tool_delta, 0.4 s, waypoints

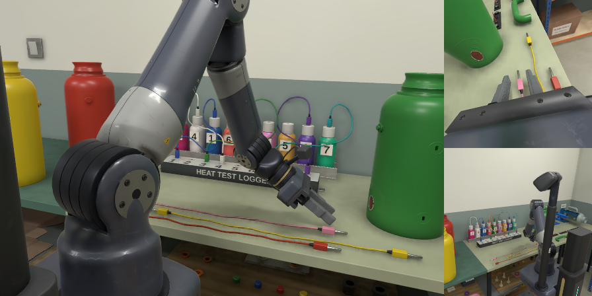R 248 326 700, 78 59 -22, -28 1 -96, 36. Base. Camera 375, 1 25 97, 100 -2 0

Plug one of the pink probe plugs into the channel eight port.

R499499500 B501500500
